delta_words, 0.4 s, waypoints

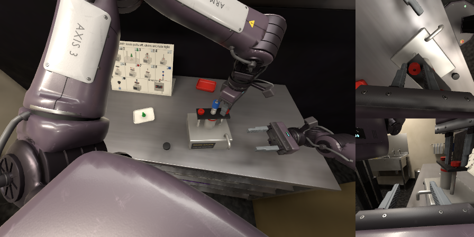R 278 421 213, -100 4 -5, -5 0 100, 64. L 192 389 328, 0 100 0, -71 0 -71, 32. Base. Camera 604, 0 81 59, 100 0 0

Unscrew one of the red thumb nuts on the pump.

R right 0 tipaway 0 L right 0 cw 53 B500500500
